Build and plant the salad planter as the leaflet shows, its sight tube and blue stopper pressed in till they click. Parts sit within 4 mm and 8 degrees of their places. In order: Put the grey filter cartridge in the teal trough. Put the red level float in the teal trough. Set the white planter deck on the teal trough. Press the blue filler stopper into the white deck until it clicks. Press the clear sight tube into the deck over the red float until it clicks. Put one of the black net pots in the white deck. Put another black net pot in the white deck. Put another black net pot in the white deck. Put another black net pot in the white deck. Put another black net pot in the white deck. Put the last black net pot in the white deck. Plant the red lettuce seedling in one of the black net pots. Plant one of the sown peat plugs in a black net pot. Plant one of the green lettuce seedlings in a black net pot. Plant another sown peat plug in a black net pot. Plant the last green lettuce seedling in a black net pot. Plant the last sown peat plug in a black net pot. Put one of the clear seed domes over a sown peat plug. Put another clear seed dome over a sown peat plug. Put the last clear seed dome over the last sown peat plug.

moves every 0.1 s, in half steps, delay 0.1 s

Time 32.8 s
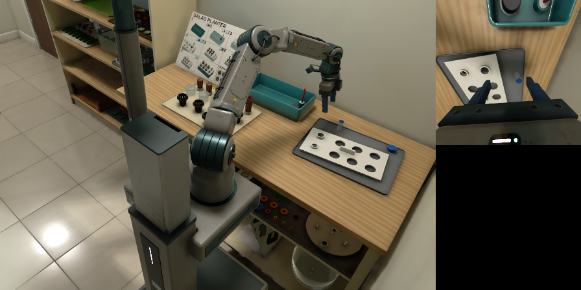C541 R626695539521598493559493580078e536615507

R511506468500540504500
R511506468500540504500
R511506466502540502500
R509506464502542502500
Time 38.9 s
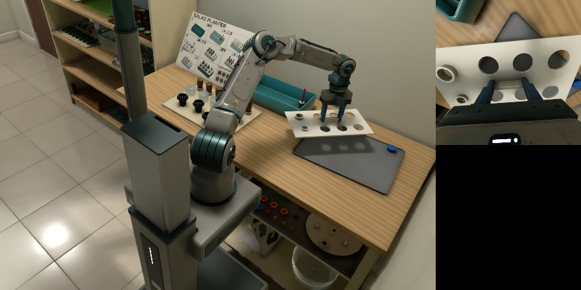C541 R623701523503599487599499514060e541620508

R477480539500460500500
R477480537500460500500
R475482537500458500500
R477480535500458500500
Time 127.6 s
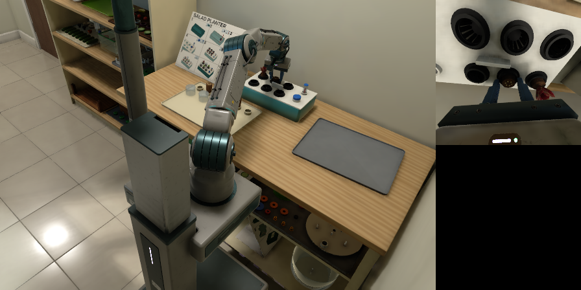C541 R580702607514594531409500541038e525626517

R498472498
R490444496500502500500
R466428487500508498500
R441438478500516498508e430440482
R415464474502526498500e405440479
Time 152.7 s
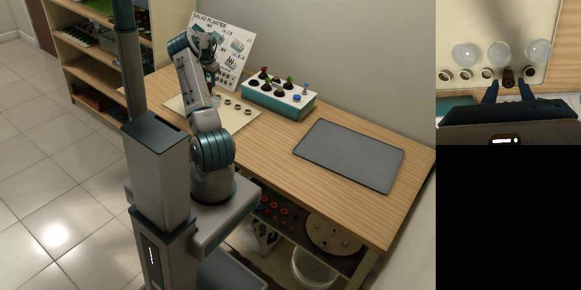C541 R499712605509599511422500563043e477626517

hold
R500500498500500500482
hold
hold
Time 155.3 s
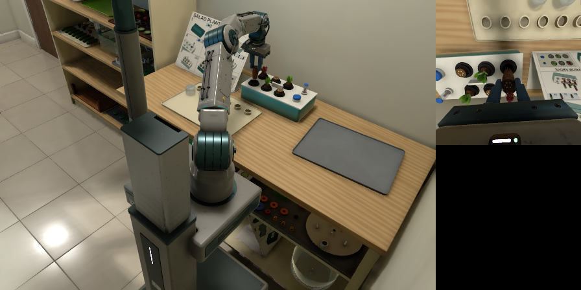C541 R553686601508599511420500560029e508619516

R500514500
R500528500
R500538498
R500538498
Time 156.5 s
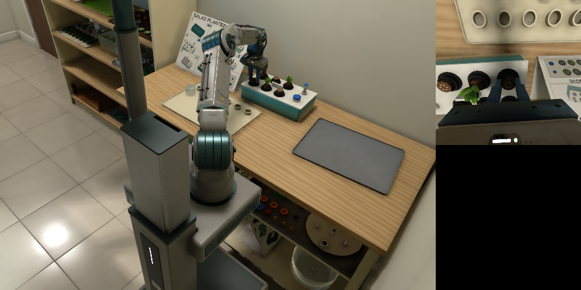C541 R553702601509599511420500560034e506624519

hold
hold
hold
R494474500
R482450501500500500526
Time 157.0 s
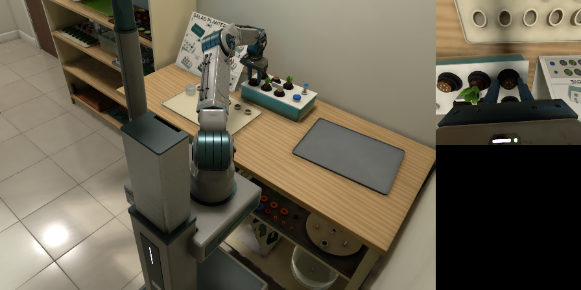C541 R553703601509599511420500560039e506624519

R446450502504500498500
R410472503504500498500
R386490505506498496500
R384498507506498494500
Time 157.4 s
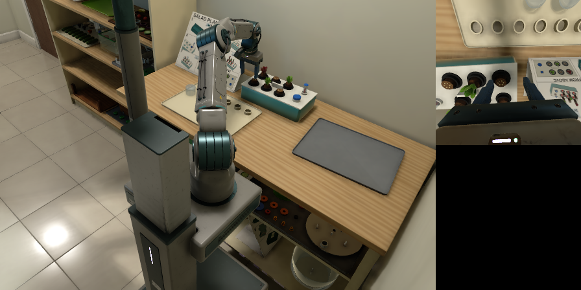C541 R543695601510599513420500560065e500618516

R384504505508500494500
R382510507508500494500
R382516507508500494500e417502480
R384520507508500492500
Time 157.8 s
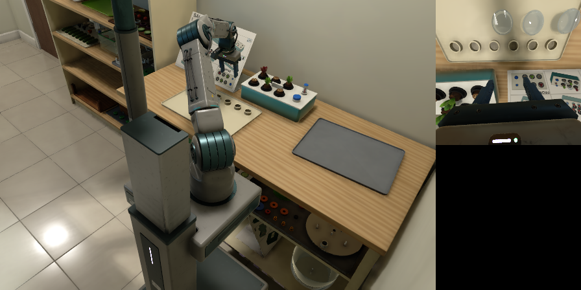C541 R520695603513597519420500559065e484614512

R384526507508500492500
R386528507508500494500
R388534505508498496500
R394536505506498496500
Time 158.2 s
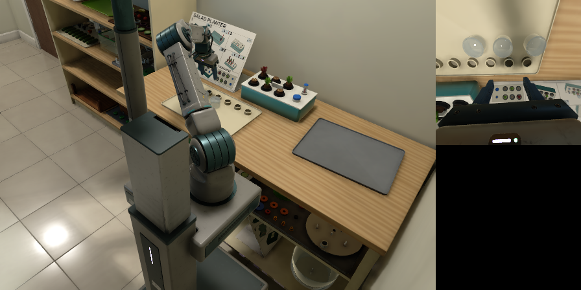C541 R496700604518595524419500559065e468617508

R410534503504500496500
R434526504
R464514503502500500500
R488504502
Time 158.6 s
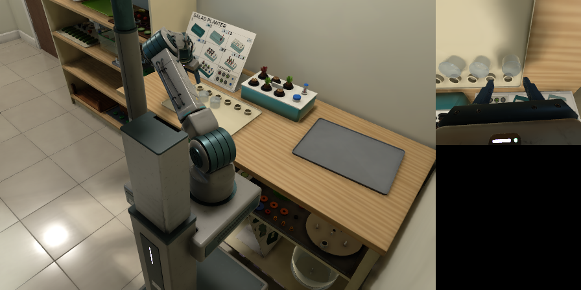C541 R478707605520594527419500559065e458623506

hold
hold
R500518498
R500538498
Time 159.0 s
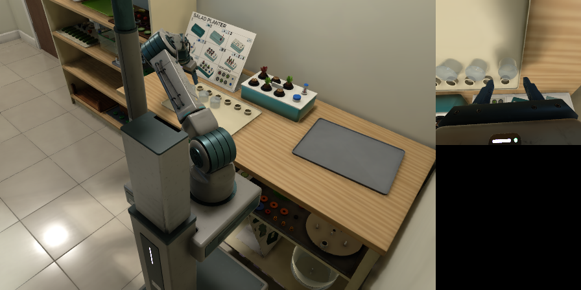C541 R476707605520594528419500559065e458623506

R500554498
R500554500
R500542500
R502528500
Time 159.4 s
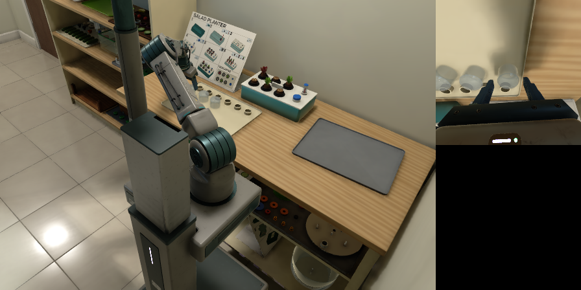C541 R476716605520594528419500559065e457627508

hold
R500504498
hold
R500500500500500500481
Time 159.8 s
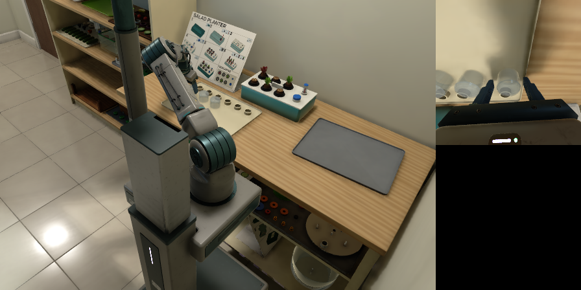C541 R476720605520594528419500559065e457629509

hold
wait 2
R500500500500500500495
hold
hold
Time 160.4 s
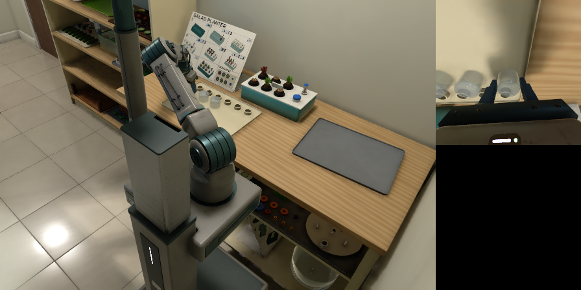C541 R476720605520594528419500559049e457629509

R508470498e498486492
R518440499
R546422499
R574428500
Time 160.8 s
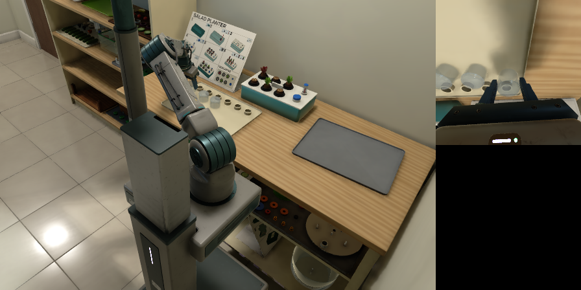C541 R478713605520594528419500559048e457626508

R598440503500500500500
R606450501
R610460501500498500500
R612464501
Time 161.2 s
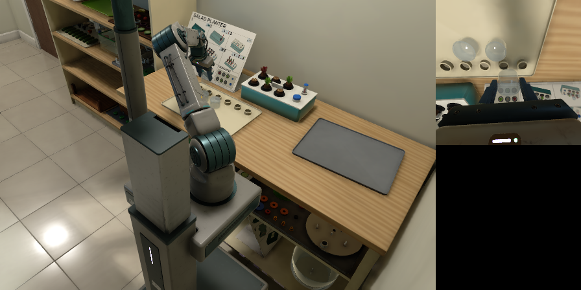C541 R498701605520594528419500559048e467617508

R612466501
R612466501
R612466501500498500500e560490510
R612466501
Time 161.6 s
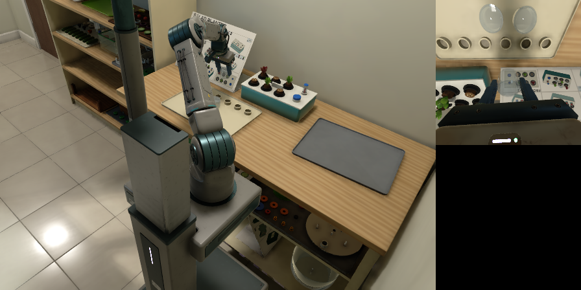C541 R520694606520594528419500558048e479613510

R612464501
R612464501
R612466501500498500500
R612468501
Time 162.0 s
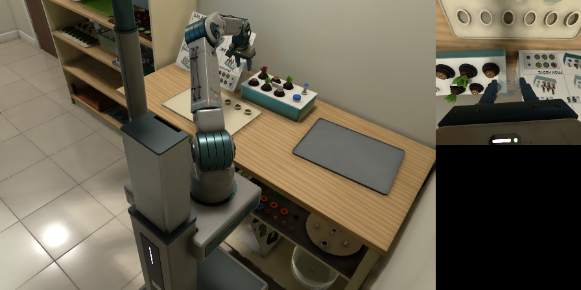C541 R543687606519594528418500557048e493612512

R614474501
R614484501502500500500
R610506501502498500500
R600526501
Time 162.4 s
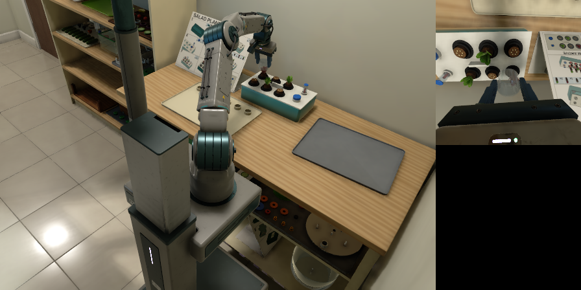C541 R565683606519594528417500556048e508615514

R576540502
R550542501
R524528501
hold
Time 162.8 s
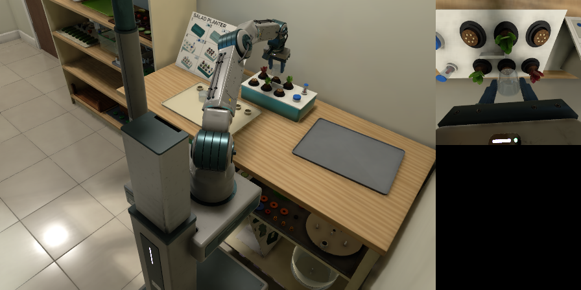C541 R579691606519594529417499556048e520622516

hold
hold
hold
R498512496506500496500e478490499
R496524494510500490500e464478495
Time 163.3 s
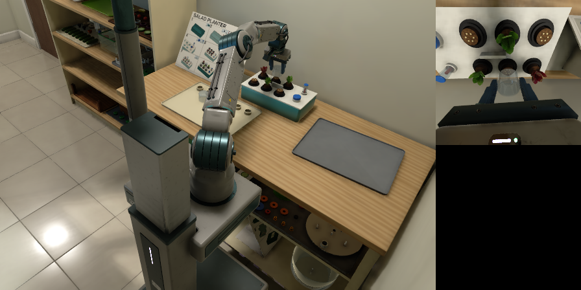C541 R580691606519594529417500556048e520623517

R494530492514500488500e462472491
R496526494514500488500
R498522494510500492500
R498514498
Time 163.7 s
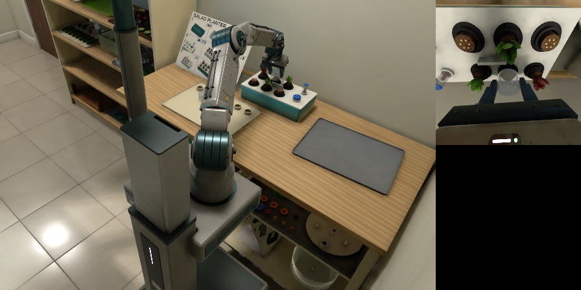C541 R579696605525590537417500555048e514618516

R500506502
R502502504
R504502504
R504502504500500502500
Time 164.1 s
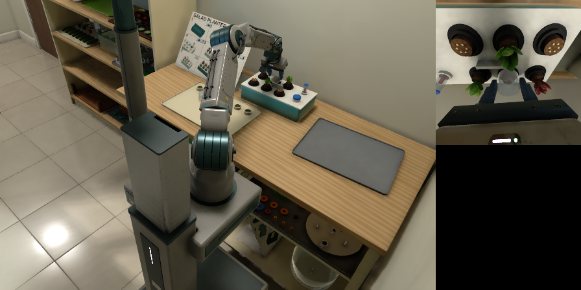C541 R579698605526588538417501556048e514618516

R504504504496500506500
R502506504490500508500
R502508504486500510500
R502508502486500510500
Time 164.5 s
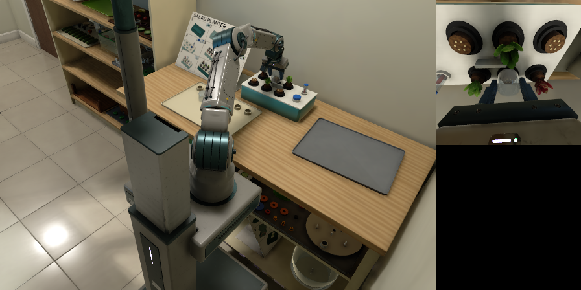C541 R580699606524590536417500556048e516621517

R502508498490500506500
R500506496494500504500
hold
hold
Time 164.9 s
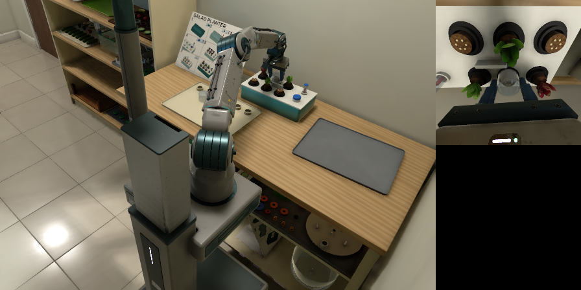C541 R580700606519594529417500556048e519626519

hold
R500500500500500500511
hold
hold
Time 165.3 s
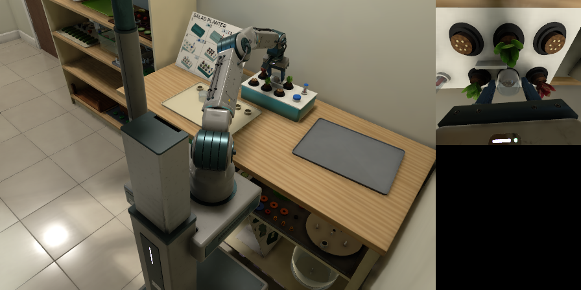C541 R580700606519594528417500556059e520626519

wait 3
R500470500
R498440498
R484424494498498500500
R464438485496496502505
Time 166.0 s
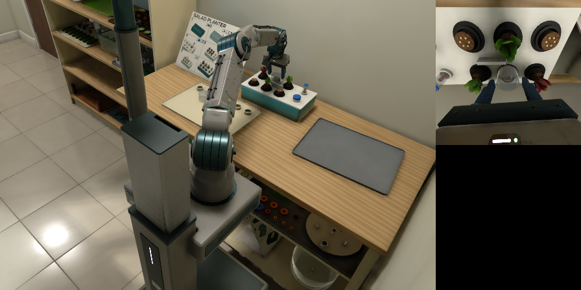C541 R579695606519594528417500556059e519624518

R433462478494492504500
R405484467490488504500
R387500459486484506500
R385506459484482506500e435462478
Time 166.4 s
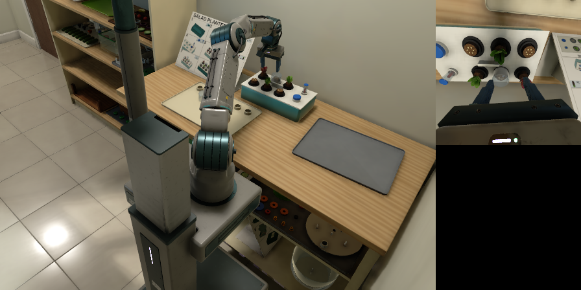C541 R568686602516595525414501551064e512614514

R391518459484482508500e440472482
R393532461484482508500
R395542459482480507500
R395546459482480507500
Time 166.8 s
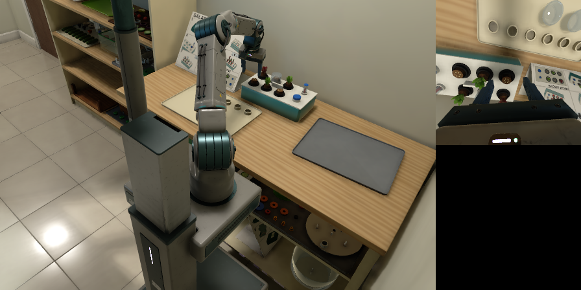C541 R545690594509598517408502540064e500607509

R395546461484482508500
R397546461484482506500
R399546461486484506500
R403546463488486506500e454504493
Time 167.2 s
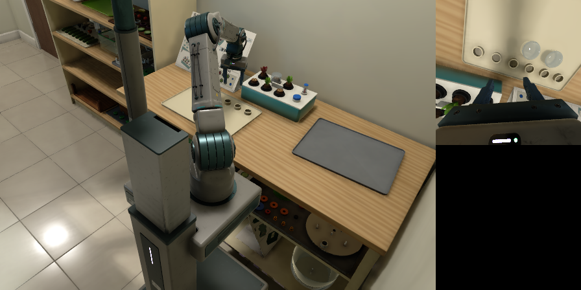C541 R524699586503600506404501527064e492606507

R421540472492490504500
R441532478494494502500
R468518489
hold
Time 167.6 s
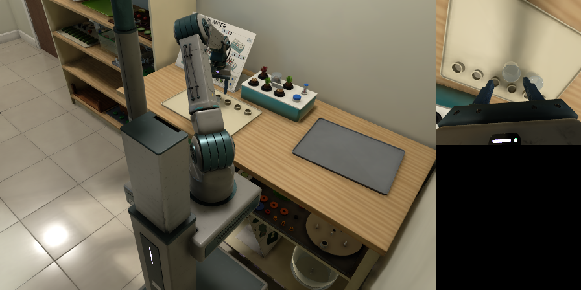C541 R508707580501600500402501520064e484606506

hold
hold
hold
R502520500
R502540500
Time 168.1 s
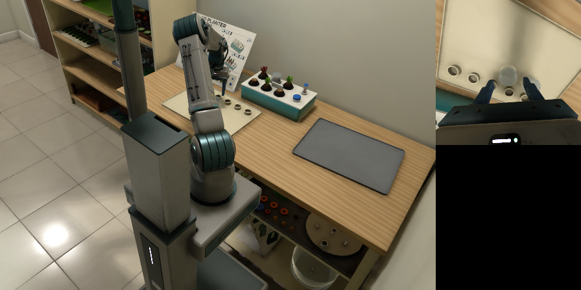C541 R506708580500600500402500520064e483607506

R502554498
R500552500
R500542498
R500528500
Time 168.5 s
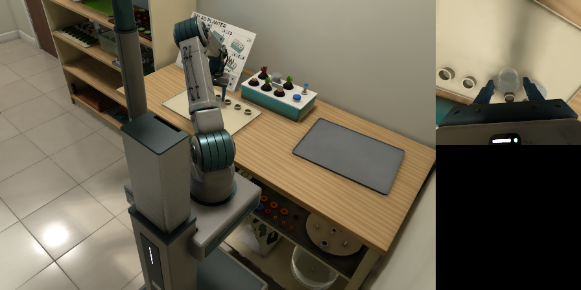C541 R506717579500600499402500520064e483611509

R502512500
hold
hold
R500498500502500502481
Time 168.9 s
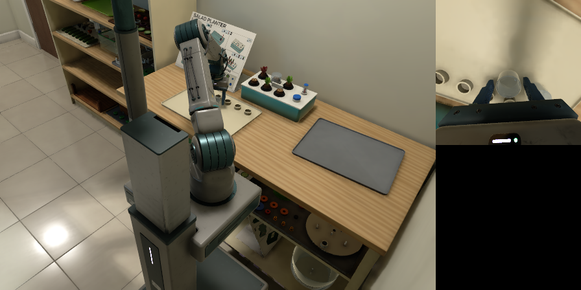C541 R507721579500600500402500520064e484613511

hold
R500500500500500500500
hold
R500500500500500500495
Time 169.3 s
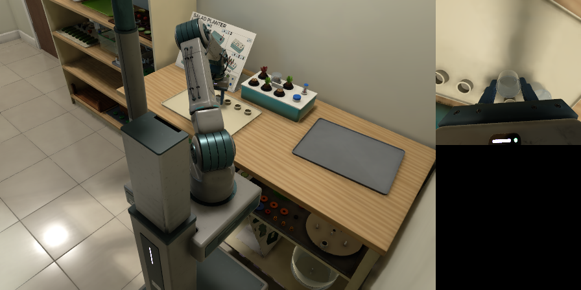C541 R507721580500600500402500520049e484612510

R500498498500500500500
hold
R500500500
hold
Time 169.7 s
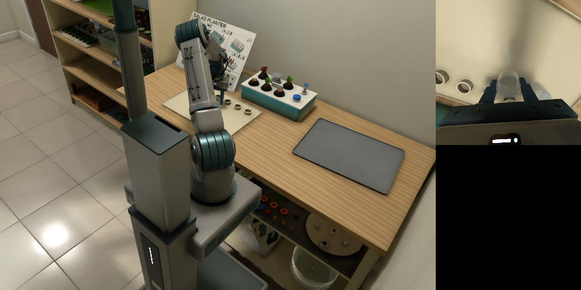C541 R506721579500600500402500520049e484612510

hold
hold
R506472494
R518446487
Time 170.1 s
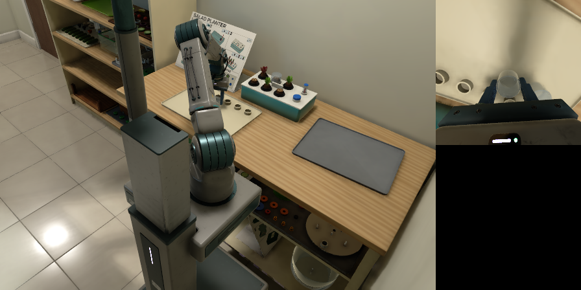C541 R507721579500600500402500520049e484612511

R547430473
R577438462e531454471
R597444465e541462475
R603448471e546472483
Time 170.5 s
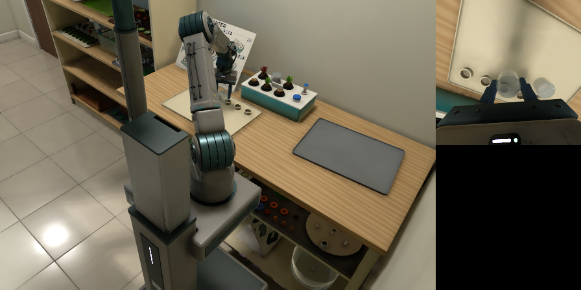C541 R517708574500600500402500520049e488604505

R609454483500502500500
R612458493
R614462501500502500500
R616466507
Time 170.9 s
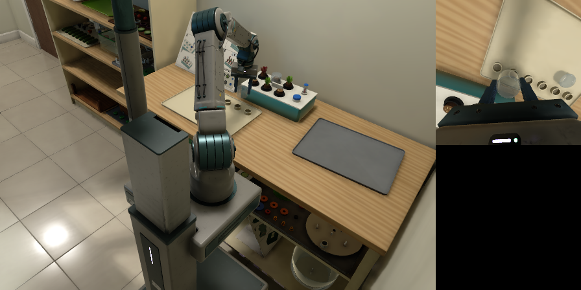C541 R539699571500600500402500521049e498600503

R616472515500502500500
R615476521
R613482525
R609486527e569554528
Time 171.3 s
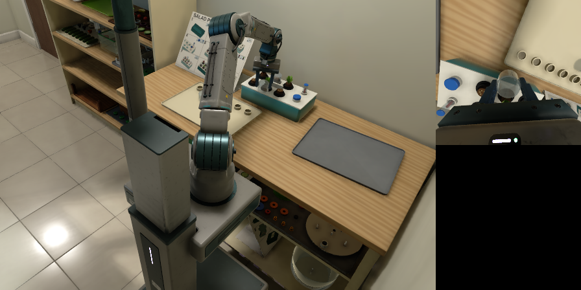C541 R562693574500600500402500522049e512604506

R593492525
R569496522500502500500
R538498513
R514500504
